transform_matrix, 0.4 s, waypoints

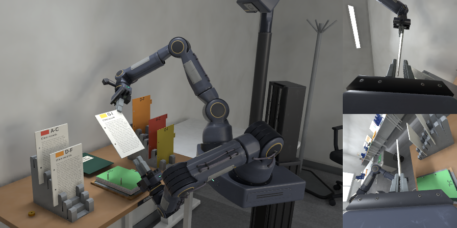R 500 -268 350, 24 83 -50, 44 -55 -71, 3. L 449 -91 181, 44 -56 71, 44 -55 -71, 18. Base. Camera 718 1175 746, -29 -92 -27, -95 29 4
right matrix: 0.863 0.443 0.242 0.500 0.048 -0.549 0.834 -0.268 0.502 -0.709 -0.495 0.350; gripper: 0.003
left matrix: -0.786 0.436 0.438 0.449 -0.618 -0.554 -0.558 -0.091 -0.001 -0.709 0.705 0.181; gripper: 0.018
base: 0.000 0.000 0.000

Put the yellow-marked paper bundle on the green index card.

right matrix: 0.863 0.443 0.243 0.500 0.046 -0.547 0.836 -0.269 0.503 -0.710 -0.493 0.350; gripper: 0.000
left matrix: -0.781 0.447 0.438 0.465 -0.625 -0.548 -0.556 -0.113 -0.009 -0.707 0.707 0.208
